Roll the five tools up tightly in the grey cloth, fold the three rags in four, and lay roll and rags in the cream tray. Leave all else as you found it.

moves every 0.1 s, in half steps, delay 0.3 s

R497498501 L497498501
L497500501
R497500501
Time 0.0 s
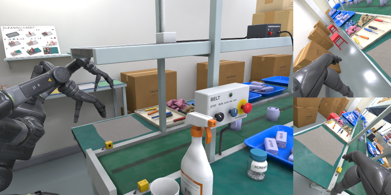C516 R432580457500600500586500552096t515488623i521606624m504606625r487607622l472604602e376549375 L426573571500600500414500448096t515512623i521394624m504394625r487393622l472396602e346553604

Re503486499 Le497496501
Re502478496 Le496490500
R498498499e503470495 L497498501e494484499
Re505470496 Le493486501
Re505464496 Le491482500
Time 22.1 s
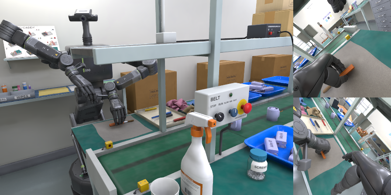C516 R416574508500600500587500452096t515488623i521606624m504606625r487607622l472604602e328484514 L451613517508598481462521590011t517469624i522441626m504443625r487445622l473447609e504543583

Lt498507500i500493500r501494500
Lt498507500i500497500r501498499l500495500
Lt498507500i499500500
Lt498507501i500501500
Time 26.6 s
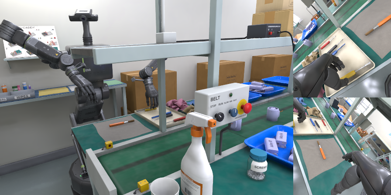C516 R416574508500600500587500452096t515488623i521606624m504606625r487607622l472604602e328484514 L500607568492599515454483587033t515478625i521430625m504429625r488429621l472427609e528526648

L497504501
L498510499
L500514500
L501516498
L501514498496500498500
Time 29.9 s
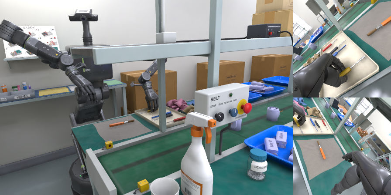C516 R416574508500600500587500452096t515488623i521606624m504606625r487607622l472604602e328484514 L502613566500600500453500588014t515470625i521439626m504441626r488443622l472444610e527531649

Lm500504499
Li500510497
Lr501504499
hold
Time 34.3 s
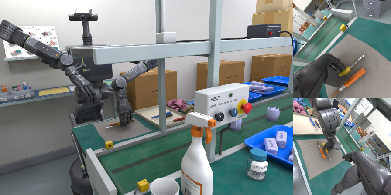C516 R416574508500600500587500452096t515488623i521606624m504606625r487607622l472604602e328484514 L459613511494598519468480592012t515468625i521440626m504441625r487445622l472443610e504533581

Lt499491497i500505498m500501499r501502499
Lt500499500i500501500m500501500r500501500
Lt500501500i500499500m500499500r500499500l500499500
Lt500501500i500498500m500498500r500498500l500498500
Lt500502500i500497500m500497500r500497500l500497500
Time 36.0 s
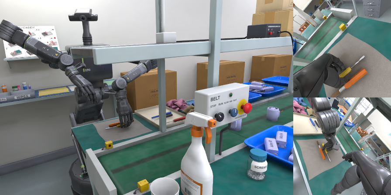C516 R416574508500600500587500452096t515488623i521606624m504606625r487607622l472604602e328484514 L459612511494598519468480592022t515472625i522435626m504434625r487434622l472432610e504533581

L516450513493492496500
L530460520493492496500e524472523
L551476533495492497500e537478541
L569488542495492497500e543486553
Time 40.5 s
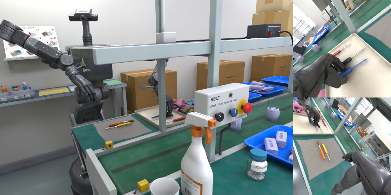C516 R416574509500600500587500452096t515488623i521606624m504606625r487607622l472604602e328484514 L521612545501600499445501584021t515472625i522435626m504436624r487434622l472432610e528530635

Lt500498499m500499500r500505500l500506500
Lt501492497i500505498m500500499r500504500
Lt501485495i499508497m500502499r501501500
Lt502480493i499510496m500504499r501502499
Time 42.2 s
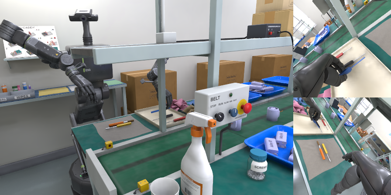C516 R416574508500600500587500452096t515488623i521606624m504606625r487607622l472604602e328484514 L518601545500600500446500584011t515465624i521439626m504439625r488442621l472442610e528525636

L411498459500506500500e487502424
L410498461500508500500e484498422
L410498461500508500500
L412498462500506500500
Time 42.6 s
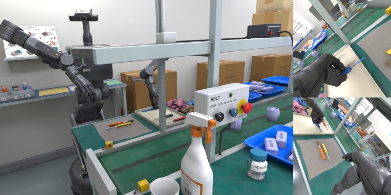C516 R416574508500600500587500452096t515488623i521606624m504606625r487607622l472604602e328484514 L503600537500600500449500586011t515465624i521439626m504439625r488442621l472442610e527525624

L410498461500506500500
L412498462500506500500e468506423
L412496462499506502500e461504422
L412498462499506502500e458506425
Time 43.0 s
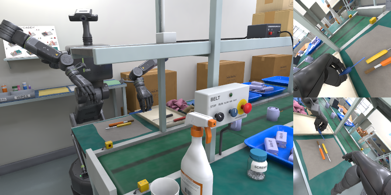C516 R416574508500600500587500452096t515488623i521606624m504606625r487607622l472604602e328484514 L485600529500600500453500588011t515465624i521439626m504439625r488442621l472442610e523526609

L414500463498506499500t501483495m501504498e454510427
L423504465498506499500e456514437
L438512473500506500500e459514448
L455526482
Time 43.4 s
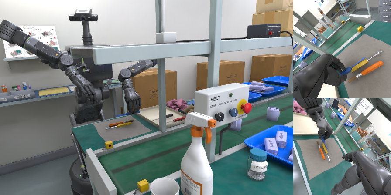C516 R416574508500600500587500452096t515488623i521606624m504606625r487607622l472604602e328483514 L468600521500600500457500590011t515465624i521439626m504439625r488442621l472442610e514528593

L474534489
L487532495
L492524498
hold
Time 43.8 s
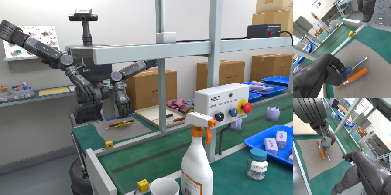C516 R416574508500600500587500452096t515488623i521606624m504606625r487607622l472604602e328484514 L458605516500600501459500591011t515465625i521439626m504440625r488442621l472442610e508532585

L499504502
hold
hold
hold
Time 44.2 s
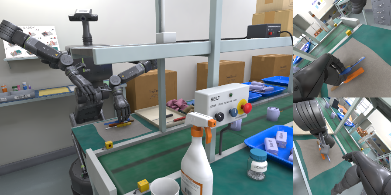C516 R416574508500600500587500452096t515488623i521606624m504606625r487607622l472604602e328484514 L457608515500600500459500591011t515465625i521439626m504440625r488442621l472442610e507534584

hold
L502504501500502500500
L502510501
L502508501500502500500
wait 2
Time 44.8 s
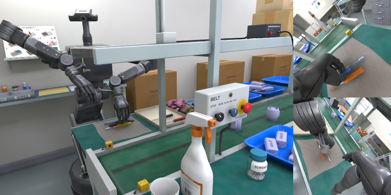C516 R416574508500600500587500452096t515488623i521606624m504606625r487607622l472604602e328484514 L457609515500600500460500592011t515465625i521439626m504440625r488442621l472442610e507535584

Lt500488496i500508498m500503499
Lt500496499i500503500m500501500r500501500
Lt500501500i500499500m500499500r500499500l500499500
Lt500501500m500499500r500498500l500498500
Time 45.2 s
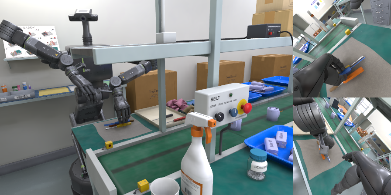C516 R416574508500600500587500452096t515488623i521606624m504606625r487607622l472604602e328484514 L457610515500600500461500592011t515465625i521439626m504440625r488442621l472442610e507535584

Lt500502500i500498500m500498500r500497500l500497500
Lt500502500i500498500m500497500r500497500l500497500
Lt500508500i500494500m500494500r500494500l500493500
Lt500508499i500497499m500496500r500494500l500493500
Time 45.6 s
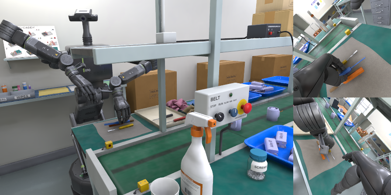C516 R416574508500600500587500452096t515488623i521606624m504606625r487607622l472604602e328484514 L457610515500600500461500592014t515467625i521438626m504438625r488440621l472441610e507535584

Lt500507499m500499500l500493500
Lt500502499
Lt500499500
Lt500498500
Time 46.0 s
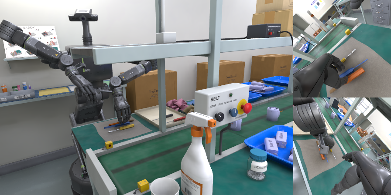C516 R416574508500600500587500452096t515488623i521606624m504606625r487607622l472604602e328484514 L457610515500600501461500592026t515475624i521434625m504433625r488434621l472433610e507535584

Lt500498500m500499500
hold
hold
L501486503t500503500i500496500m500496500r500496500l500496500
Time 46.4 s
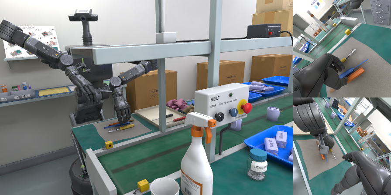C516 R416574508500600500587500452096t515488623i521606624m504606625r487607622l472604602e328484514 L457610515500600500461500592025t515474624i521434625m504434625r488433621l472431610e507535584

L503472504
L506458505e510470507
L516452508
L538458513498498499500
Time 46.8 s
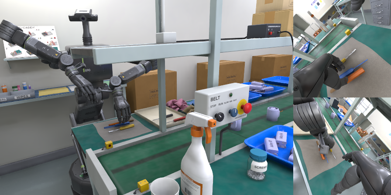C516 R416574508500600500587500452096t515488623i521606624m504606625r487607622l472604602e328484514 L457607515500600500461500592029t515475624i521431625m504431625r488431621l472428610e507534584

L560474519500496500500
L582488524500494500500e543484556
L592494527500494500500e544486563
L595498528500494500500e543490569
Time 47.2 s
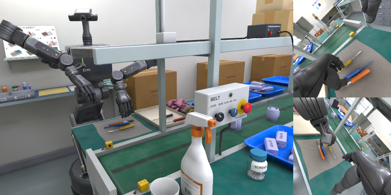C516 R416574508500600500587500452096t515488623i521606624m504606625r487607622l472604602e328484514 L464600517500600500459500591031t515476624i521430625m504430625r488429621l472427610e512529590

L593498529500494500500e537492568
L595498528500494500500e533492568
L595498528500494500500e529492566
L595498528500494500500e526494567
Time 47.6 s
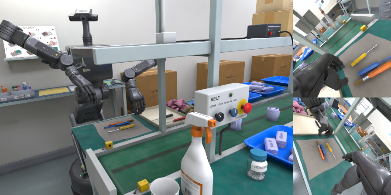C516 R416574508500600500587500452096t515488623i521606624m504606625r487607622l472604602e328483514 L482600523500600500456500590031t515476624i521430625m504430625r488429621l472427610e520526603

L595498528500494500500e520494562
L596498527500492500500e516496557
L592500527500492500500e513498554
L578508524e510504543
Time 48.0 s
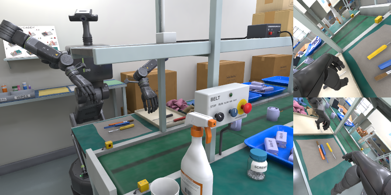C516 R416574508500600500587500452096t515488623i521606624m504606625r487607622l472604602e328484514 L501600528500600500452500588031t515476624i521430625m504430625r488429621l472427610e525525616

L562518520e507504530
L541530516500498500500
L528534512
L515530510
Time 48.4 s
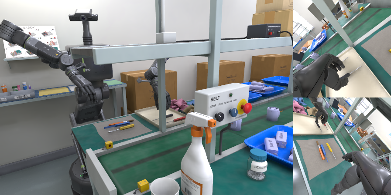C516 R416574508500600500587500452096t515488623i521606624m504606625r487607622l472604602e328484514 L518602533500600500449500586031t515476624i521430625m504430625r488429621l472427610e527525625

L510522507
L504512505
hold
hold
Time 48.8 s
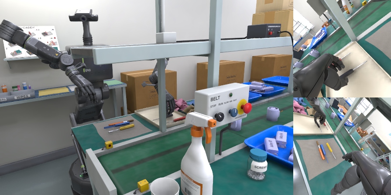C516 R416574508500600500587500452096t515488623i521606624m504606625r487607622l472604602e328484514 L522608535500600500448500586031t515476624i521430625m504430625r488429621l472427610e527528627

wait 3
L498496499
hold
L498496499
hold
hold
L500506500
L500516500
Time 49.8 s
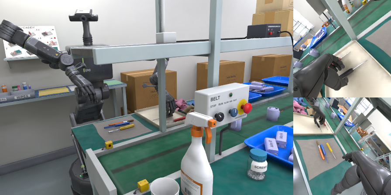C516 R416574508500600500587500452096t515488623i521606624m504606625r487607622l472604602e328484514 L522608535500600500448500586031t515476624i521430625m504430625r488429621l472427610e527528627

L500522500
L498520499
L498512499
hold
hold
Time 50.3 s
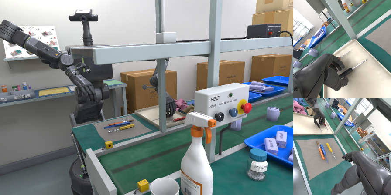C516 R416574508500600500587500452096t515488623i521606624m504606625r487607622l472604602e328484514 L523612535500600500448500586031t515476624i521430625m504430625r488429621l472427610e527530625

hold
Lt500496500i500504500m500504500r500505500l501505500
hold
Lt500496500i500504500m500504500r500505500l500505499
Lt500496500i500504500m500504500r500505500l500506499
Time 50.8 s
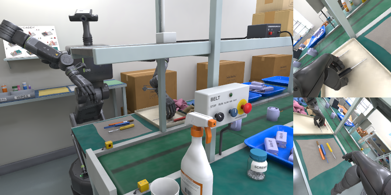C516 R416574508500600500587500452096t515488623i521606624m504606625r487607622l472604602e328484514 L523613534500600500448500586030t515476624i521430625m504430625r488430621l472428610e527531625

Li500504500m500504500r500505500l500505500
Lt500497500i500504500m500504500r500505500l500505500
Lt500497500i500504500m500505500r500505500l500504500
Lt500497500i500504500r500505500l500505500
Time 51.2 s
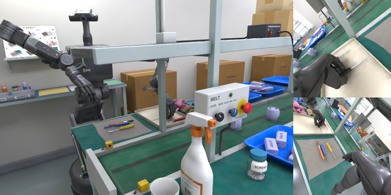C516 R416574508500600500587500452096t515488623i521606624m504606625r487607622l472604602e328484514 L522613534500600500448500586019t515471624i521436625m504436625r488437622l472436609e527531625

Lt499496500i500504500m500505500r500505500l500505500
Lt499501500i500499500m500505500r500505500l500505500
L499498502t500497499i500502499m500500499r500501500l500502500
Lt500490497i500505498m500501499r500501499
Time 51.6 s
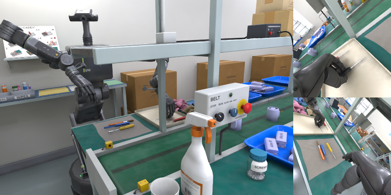C516 R416574508500600500587500452096t515488623i521606624m504606625r487607622l472604602e328484514 L522613534500600500448500586014t516469625i521439626m504440625r488443622l472442609e527531625

Lt501482495i499508498m500502499r500502499
Lt501482494i499509497m500504498r500502499
Li499510497
Lm500505498
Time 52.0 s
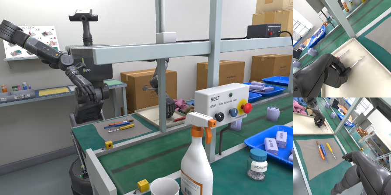C516 R416574508500600500587500452096t515488623i521606624m504606625r487607622l472604602e328484514 L523613534500600500448500586012t516468624i521440625m504441625r487444622l472444609e527531625

Lt500484495
hold
hold
hold
R499498502e485524490
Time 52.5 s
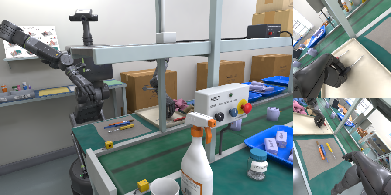C516 R416574508500600500587500452096t515488623i521606624m504606625r487607622l472604602e328484514 L522613534500600500448500586012t516467624i520439625m504441625r487444622l472444609e527530625

Re473550482
Re468564479
Re472568481
Re472566484
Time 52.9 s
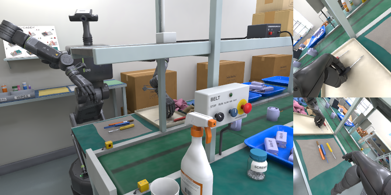C516 R416574509500600500587500452096t515488623i521606624m504606625r487607622l472604602e325488512 L523613535500600500448500586012t516467624i520439625m504441625r487444622l472444609e527530625

Re478566486
Re483562489
Re487560491
Re492546494
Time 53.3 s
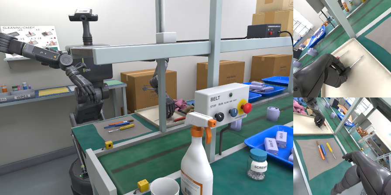C516 R416574508500600500587500452096t515488623i521606624m504606625r487607622l472604602e320501509 L523613534500600500448500586012t516467624i520440625m504441625r487444622l472444609e527530625

hold
hold
hold
hold
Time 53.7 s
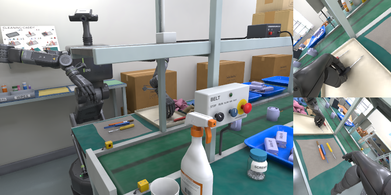C516 R416574508500600500587500451096t515488623i521606624m504606625r487607622l472604602e318510508 L522613534500600500448500586012t516467624i520439625m504441625r487444622l472444609e527530625

R498498499 Lt499484495
R496496495498502499500
R492496489496504498500
R487494482493504496500
R482492473491506495500e478496511
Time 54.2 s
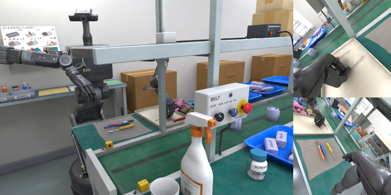C516 R416574508500600500587500451096t515488623i521606624m504606625r487607622l472604602e317510508 L522613534500600500448500586012t516467624i520440625m504441625r487444622l472444609e527530625

R476488463488508496500e477488515
R471484456485510495500e468488519
R467482450483512494500e467492521
R462480447482514491500e458496526
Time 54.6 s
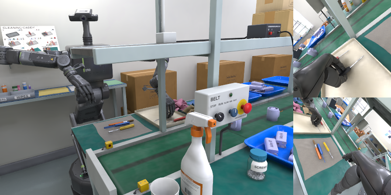C516 R413573503502600495586495448096t515488623i521606624m504606625r487607622l472604602e313509510 L522613534500600500448500586012t515467624i520440625m504441625r487444622l472444609e527530625

R455480443480514490500e458496530
R449478442479516489500e449504534
R448474444478516486500e447506538
R444474447476514486500e447512543
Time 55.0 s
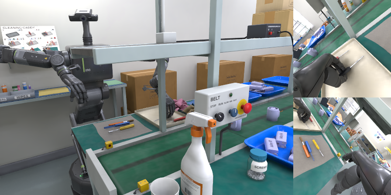C516 R407570492506598483580485442096t515488623i521606624m504606625r487607622l472604602e305508515 L523613534500600500448500586012t515467624i520440625m504441625r487444622l472444609e527530625

R444474451477514484500e446520544
R443478458478512482500e447534547
R448480465478510482500e446540549
R453484474479508480500e455548549
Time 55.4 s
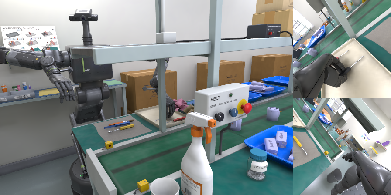C516 R397565480513594467572468438096t515488623i521606624m504606625r487607622l472604602e294511523 L522613534500600500448500586012t515467624i520440625m504441625r487444622l472444609e527531625

R463488484480506478500e459560544
R475492492482504477500e467566542
R484502501488506480500e477564536
R489510503497510485500e489558521 Le500500500
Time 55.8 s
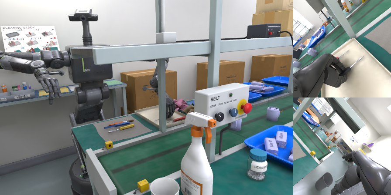C516 R387561473523585453562450440096t515488623i521606624m504606625r487607622l472604602e285520533 L522613534500600500448500586012t515467624i520440625m504441625r487444622l472444609e527530625

R489518503505516489500e500546509
R488526505516522495500e505534498
R484540510525524499500
R483540511529524501500e508524493
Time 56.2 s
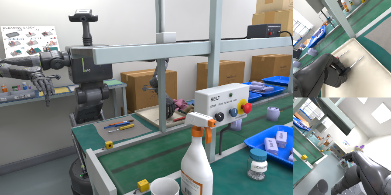C516 R384562472531579446552439440096t515488623i521606624m504606625r487607622l472604602e282531537 L522613534500600500448500586012t515467624i520440625m504441625r487444622l472444609e527530625

R487544512530524499500e513526488
R502544510531520496500e517538484
R521542508532514490500e526548480
R538542508532510485500e535556475
